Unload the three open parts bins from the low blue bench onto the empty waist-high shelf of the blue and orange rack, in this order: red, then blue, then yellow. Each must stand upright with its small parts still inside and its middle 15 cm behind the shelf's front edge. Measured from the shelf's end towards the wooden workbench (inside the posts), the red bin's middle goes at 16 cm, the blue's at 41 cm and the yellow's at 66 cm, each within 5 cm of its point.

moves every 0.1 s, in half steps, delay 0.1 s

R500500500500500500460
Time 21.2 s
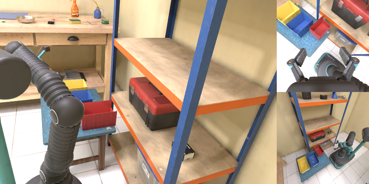C529 R408626487541573554588483456096e453608392

R504506502501506506460
R509514507505514515460
R517524514508526523500
R520532516511536531500
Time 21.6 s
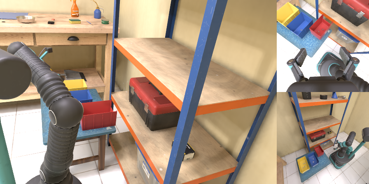C529 R410629488540576552584492447089e451608390

R526540523517544536460
R530544525520550538473
R529548527522556538500
R529548527524558539500
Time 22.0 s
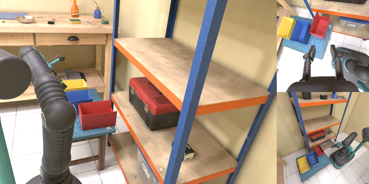C529 R416638493537579549558522421046e446608385

R529550529526558537500
R529548529527558535500
R527548529529558535500
R525548529529560535500
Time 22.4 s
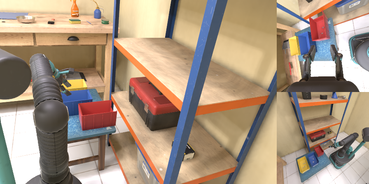C529 R422649500536580549512548413046e441608384

R525548529529560535500
R523548528529560533500
R523548528529560533500
R521548528527560533500
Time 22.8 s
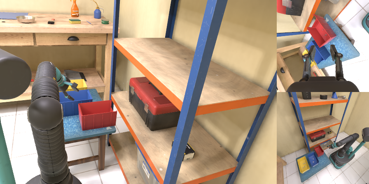C529 R427659506538579549462561430046e436606387

R519546526527562533500
R519546526527562531500
R518546526527562529500
R518546526527562529500
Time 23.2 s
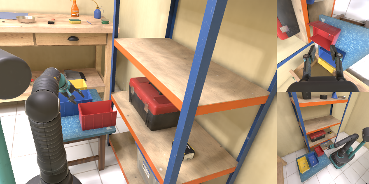C529 R431669512541579546425558468046e433604394

R516544526527564529500
R516544526527564527500
R514544525528564525500
R514542523530564523500
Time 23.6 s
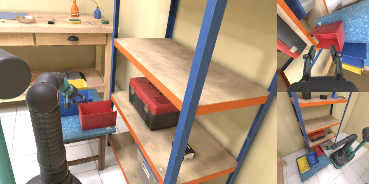C529 R434679517546579541411543518046e429602404

R514540521532564517500
R512538521533562513500
R510536521533558509500
R510532519534554505500
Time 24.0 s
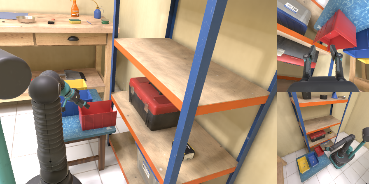C529 R437687522555575536426524563046e426601416

R509528515532548501500
R509524513528542499500
R507518511526534497500
R505516509523528494500
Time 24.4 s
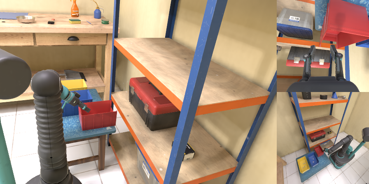C529 R439692525566567532450508586046e423602427

R503512506519522494500
R501510506513516495500
R502504504508510497500
hold
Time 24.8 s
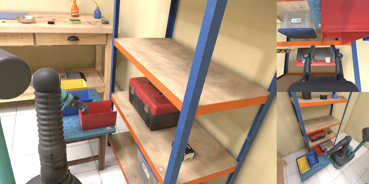C529 R439694526573562530461500592046e421603433

hold
R500504500
R508518501
R516532504
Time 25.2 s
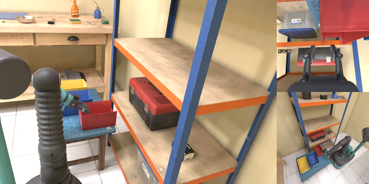C529 R440696526573561530462500592046e421603434

R521544508
R523548508
R523546506
R521540506500502500478
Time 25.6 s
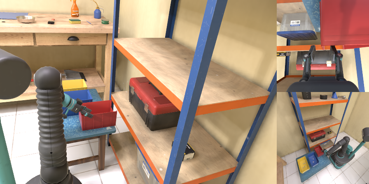C529 R445705528573561530462500592046e420604441

R518536506
R512526505
R506514503
R502504500
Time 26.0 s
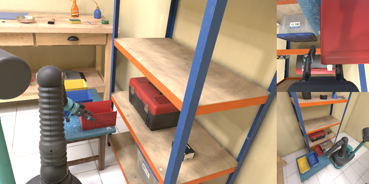C529 R447711529573561529462500593039e420606446

hold
R500500500500500500475
hold
hold
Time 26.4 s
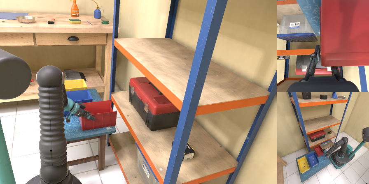C529 R447711529573561529462500593003e420606446

hold
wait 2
R500496500
R500482500e500482498
R500466500e500464498
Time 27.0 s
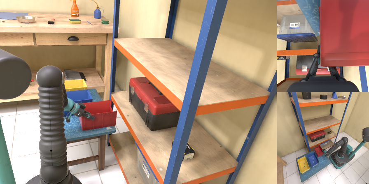C529 R447711529573561529462500593002e420605446

R500450500e501454494
R500446500e501454490
R500446500e501454490
R498454500e500456496
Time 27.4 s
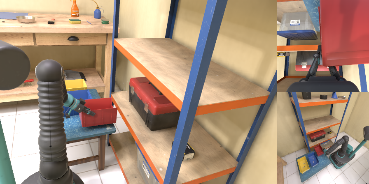C529 R448700529573562529462501593002e420595444

R498458500504500498500e500458498
R500462500e500460500
R500470500e499462508
R500486500502500500500e499478510
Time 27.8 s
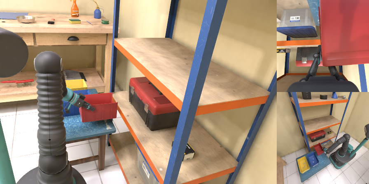C529 R447692529573561530462500593002e420587445

hold
hold
hold
hold
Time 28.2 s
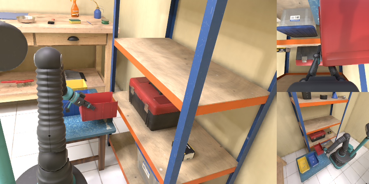C529 R447691529573562530462500593002e420586446

R496476498502496500500
R494452497502494500500
R492428495504492498500
R492414495504490498500
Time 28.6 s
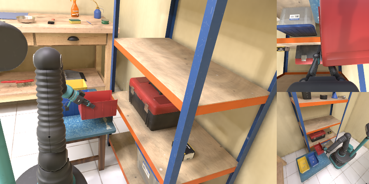C529 R447685528572562532459500591002e421584438

R493396493502490500500
R497384494502490500500
R499378494504490498500
R501376494504490498500
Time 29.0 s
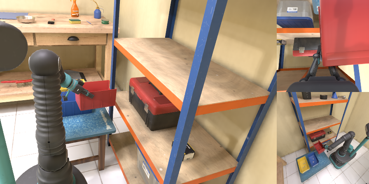C529 R445663527569562537452500588002e425582420

R503376494502492498500
R504376496502494498500
R504376496504494498500
R505376494504496498500
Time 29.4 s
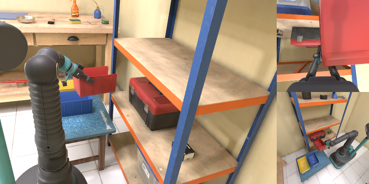C529 R446637526567562541447501585002e428582408

R503376492504496498500
R501376492
R499376490504496498500
R499378490504496498500
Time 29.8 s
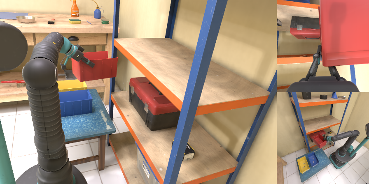C529 R446611524566562543445500583002e429582404

R499376490504496498500
R501378492502496498500
R507384495502496498500
R516394500
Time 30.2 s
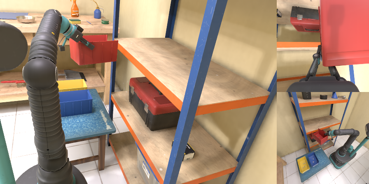C529 R446586522564562545442501581002e428582407

R530408505
R545422513
R566438523
R583454532504502498500
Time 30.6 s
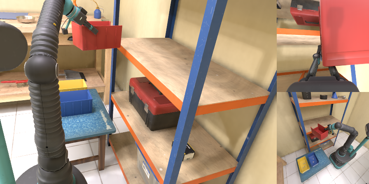C529 R454567523564562546441500581002e426582416

R600470542504504498500
R608482545502506498500
R612494547
R612500547
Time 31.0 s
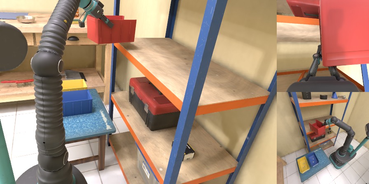C529 R475562532565562544443500582002e428583431

R612506547504502498500
R610512547
R602514544502502498500
R594516542502502498500
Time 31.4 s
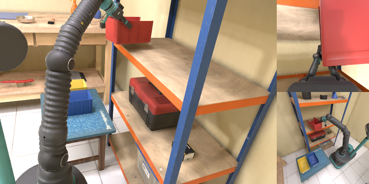C529 R499564542565562544444500583002e437586445

R583518536
R573520531
R556524526
R542528518
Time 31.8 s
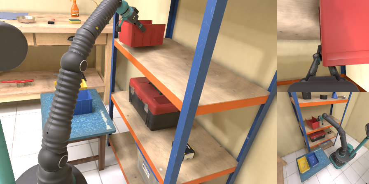C529 R516568550566562543445500583002e445591455

R525524511
R514522505500500500540
R502514500
R500508500
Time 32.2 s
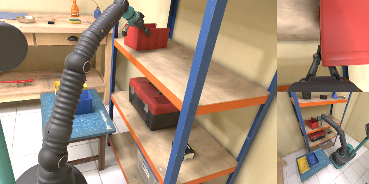C529 R521574552566561543445500584002e445591454

hold
hold
hold
hold
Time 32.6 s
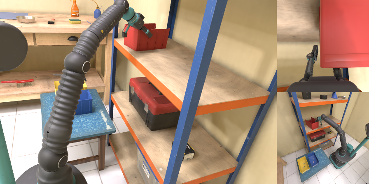C529 R521574552566561544445500583045e445591454

hold
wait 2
R489482493
R476464483
R464448476
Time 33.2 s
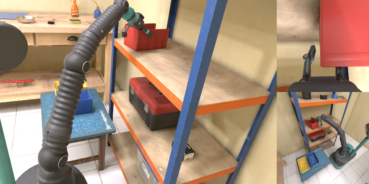C529 R519572551566561543445500583046e445591454

R460444474
R460448476
R464458478498498502500
R458478482495494508500
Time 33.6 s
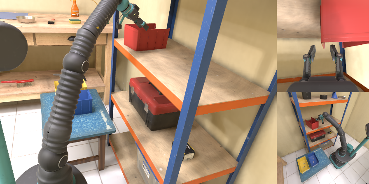C529 R511561546566561544445500583046e444591456

R445498482493486511500
R431522483488478515500
R421546488484470517500
R415570504484462517500
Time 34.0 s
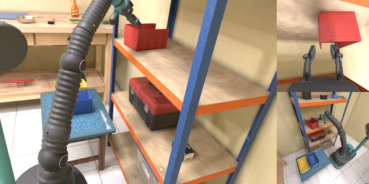C529 R499562542555570546435501576046e439588448

R414584517489458513500
R421594530493458507500
R428600539498460504500
R436604542500462502500
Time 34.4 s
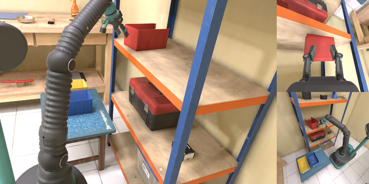C529 R481580546535576554416501554046e432583434

R440604540500462502500
R442606538500464500500
R444608539500466500500
R448610539500466500500
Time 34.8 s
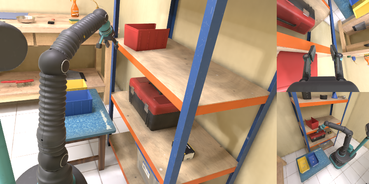C529 R468603555520577561405501530046e430583429

R452612539502466500500
R456612540502468502500
R458614540502470502500
R460614540502472500500
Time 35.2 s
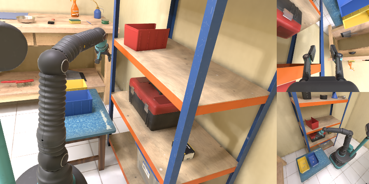C529 R458626563505576564400500507046e430583433

R460614538502472500500
R460614536502472500500
R462616536502474500500
R462616536504476500500
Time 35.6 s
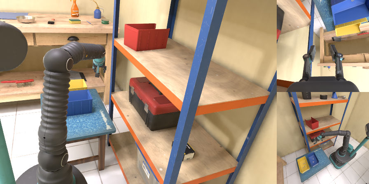C529 R449651570492575565401500487046e432585443

R462614536504478500500
R465608533504480502500
R469600531506482503500
R473588529506484503500
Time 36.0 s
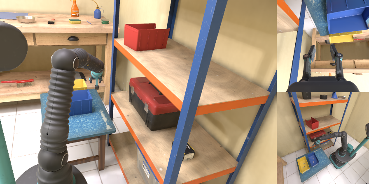C529 R442674578481574565404500472046e435590457

R475578526506486501500
R480564520506490501500
R482550516506492503500
R487538513504494502500
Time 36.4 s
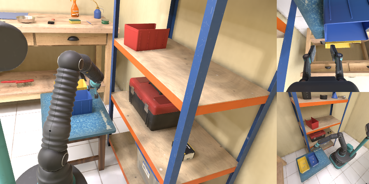C529 R437690583474571566407500464046e436595467

R491528509502494500500
R496514504502496500500
hold
hold
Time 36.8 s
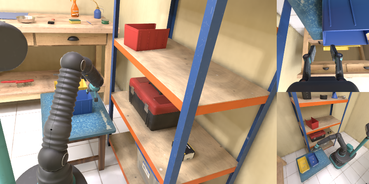C529 R435695584472569566408500460046e437597470

hold
R495518508
R492536515
R490548519500502500500
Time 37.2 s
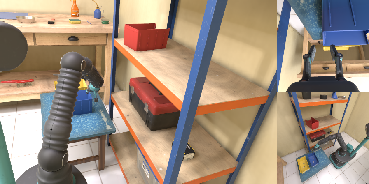C529 R435697585472569566408500460046e437599473

R490546519
R492546519
R492542519500502500478
R492534515
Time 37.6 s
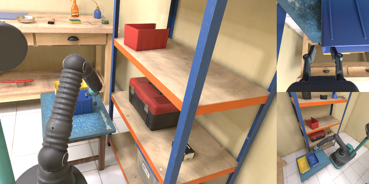C529 R433707590472569566408500461046e437604480

R495528512
R497516506
hold
hold
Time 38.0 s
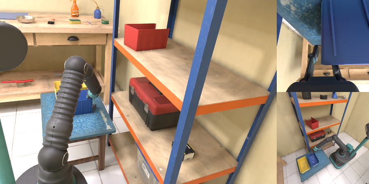C529 R432712592473569567408500462024e437606483

R502498500500500500476
hold
hold
hold
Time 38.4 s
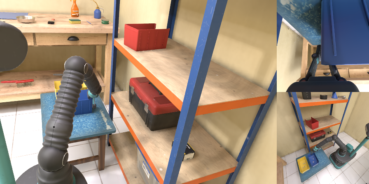C529 R432712592473569567408500462002e437606483

R500496500
R500476500
R500452500
R498434500
